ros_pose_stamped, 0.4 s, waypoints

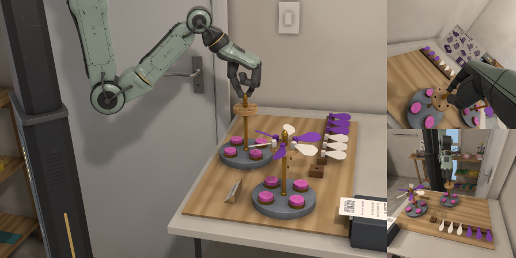R 462 -152 1079, 1 0 -100, 85 -53 1, 0, tips 14 43 147, 23 66 150, 8 53 84, -13 49 75. Base. Camera -270 -1365 1622, 38 83 -42, 90 -44 -6
pose: {position: {x: 0.4618, y: -0.1517, z: 1.0790}, orientation: {x: 0.875, y: 0.484, z: 0.006, w: 0.004}}
gripper: {position: 0.0000}
thumb: {thumb_x: 0.0140, thumb_y: 0.0429, thumb_z: 0.1473}
index: {index_x: 0.0227, index_y: 0.0657, index_z: 0.1498}
middle: {middle_x: 0.0084, middle_y: 0.0526, middle_z: 0.0840}
ring: {ring_x: -0.0134, ring_y: 0.0486, ring_z: 0.0751}
base: {forward: 0.0000, left: 0.0000, turn_left: 0.000}

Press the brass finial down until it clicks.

pose: {position: {x: 0.4575, y: -0.1508, z: 1.0561}, orientation: {x: 0.875, y: 0.484, z: 0.000, w: -0.001}}
thumb: {thumb_x: 0.0228, thumb_y: 0.0710, thumb_z: 0.1364}
index: {index_x: 0.0279, index_y: 0.0370, index_z: 0.1358}
middle: {middle_x: 0.0084, middle_y: 0.0526, middle_z: 0.0785}
ring: {ring_x: -0.0134, ring_y: 0.0496, ring_z: 0.0710}
